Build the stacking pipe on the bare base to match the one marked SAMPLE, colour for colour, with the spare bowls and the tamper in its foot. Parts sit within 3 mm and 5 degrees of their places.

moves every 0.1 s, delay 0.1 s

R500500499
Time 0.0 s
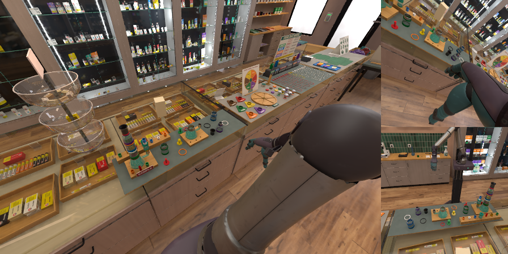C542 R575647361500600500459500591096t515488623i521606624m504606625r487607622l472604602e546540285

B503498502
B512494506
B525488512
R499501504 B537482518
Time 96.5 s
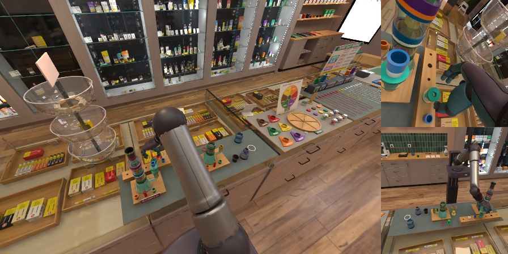C542 R440688392500600500400500497052t515513624i524580626m507580625r491540566l479539559e483575335

hold
hold
R501505499500499499500
R501511499
R501519499
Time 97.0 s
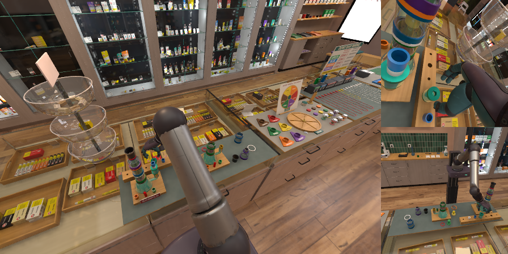C542 R441688392500600500400500497052t515513624i524580626m507580625r491540566l479539559e484575335

R502524499
R502527499
R502526499t500505500i500495500m500495500
R502521499501500500500
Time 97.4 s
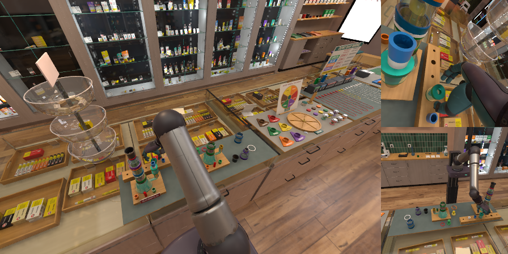C542 R441696392500600500400500497052t515513624i524580626m507580625r491540566l479539559e483580338

R501514500t500505500i500495500m500495500
Rt500504500i500494500m500495500
Rt500504500i500494500m500495500
Rt500504500i500494500m500495500
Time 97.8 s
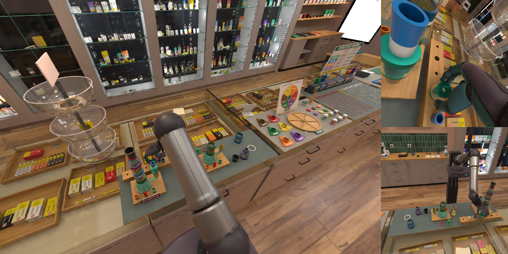C542 R441702392501600500400501497041t515519624i524574626m507575625r491540566l479539559e482584340

Rt500504500i500494500m500495500
Rt500499500i500499500m500495500
Rt500501500i500498500m499500500
Rt500506499i499496499m500499499
R502500499t501511498i499494499m500498499r499500497l500500498
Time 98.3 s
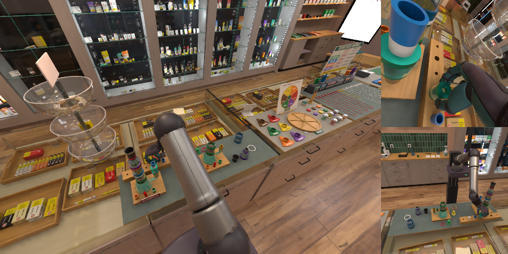C542 R441702392501600500400501497035t515520625i524569626m506569625r491540566l479539559e482584340

Rm500497499
Rm500496499l501500497
Ri499493499r500500497
R501498499l501501498
R501492499i499493498m500496499r500500497l501500498
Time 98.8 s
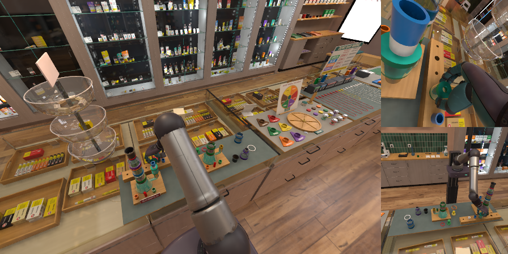C542 R441702392501600500400501497032t515522624i524569626m506569625r490540562l479539556e482584340

R502483499r500500497l500500498
R503473501e505484493
R507466502r500501497l500500498
R518461509500501500500t501510498l500501498
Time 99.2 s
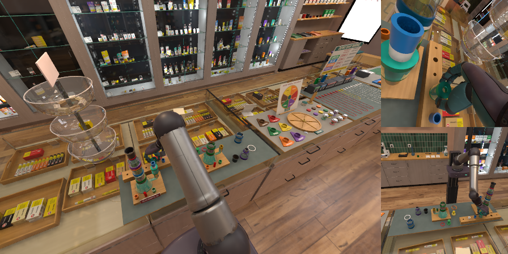C542 R441698392501600501400501496032t515522624i524569626m506569625r490540559l479539554e483581338

R531458517500502500500t501511498m500496499
R545460524500503500500t501512498r500501499l500501499
R554466527500503500500r500501499l500501499
R560472528499504500500
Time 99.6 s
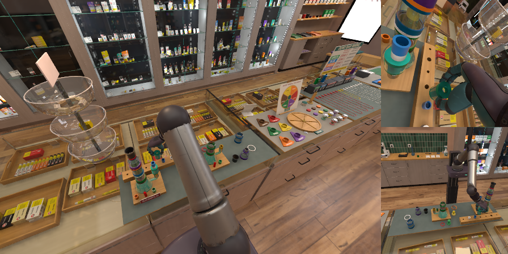C542 R449685397500600501400501498032t515522624i524569626m506569625r490541557l478540552e487574336

R562475528499504500500t501508499i499494499m500497499r500501499l500501499
R564476525499505500500r500501499
R565475522500505500500e531495508
R566473518500506500500t502509498
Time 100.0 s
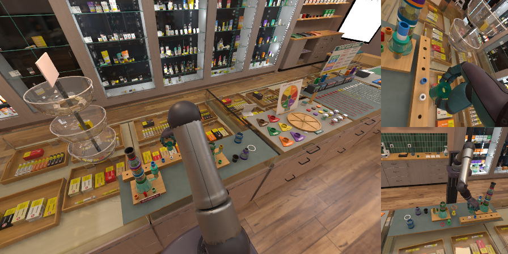C542 R468676406500600500400500503032t515522624i524569626m506569625r490542556l478542551e495572338

R566472515500506500500
R566471511500506500500
R566472509500507500500
R566472506500507500500
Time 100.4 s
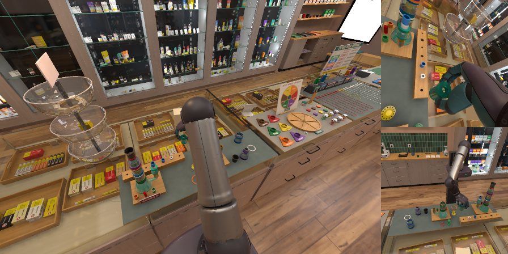C542 R490668412500600500400500510032t516522624i524569626m506569625r490542556l478542551e505569339

R567474504500508500500
R568477502500507500500
R570480501500508500500
R570487500500508500500
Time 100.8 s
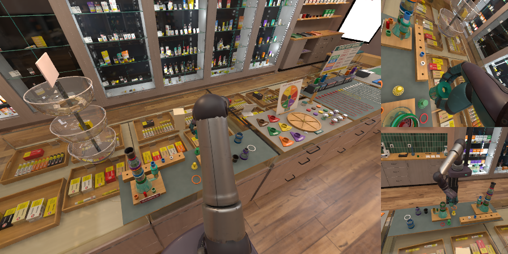C542 R512659414500600500402500518032t516522624i524569626m506569625r490542556l478542551e514567339

R571495500500508500500e534508506
R567510499500507500500e535514510
R561525499500507500500
R547540498500507500500t500509499
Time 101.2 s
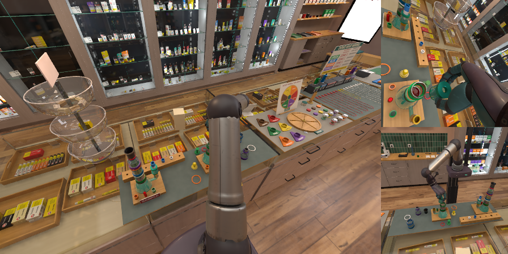C542 R535656415500600500404500527032t516522624i524569626m506569625r490542556l478542551e524569341

R532548498500506500500
R517544498500505500500
R508534498
R503520498
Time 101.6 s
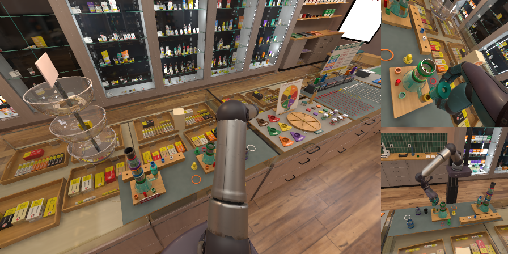C542 R548671415499600500406500534032t515522625i524569626m506569625r490542556l478542551e531577345

hold
hold
hold
R499499499
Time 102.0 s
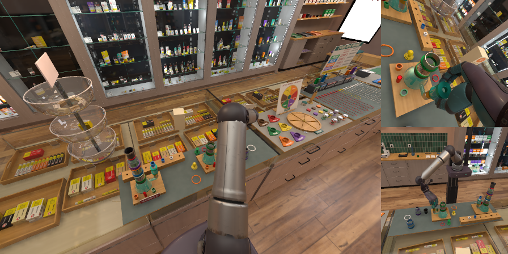C542 R548676414500600500406500535032t515522625i524569626m506569625r490542556l478542551e532579347

hold
hold
hold
R498499498
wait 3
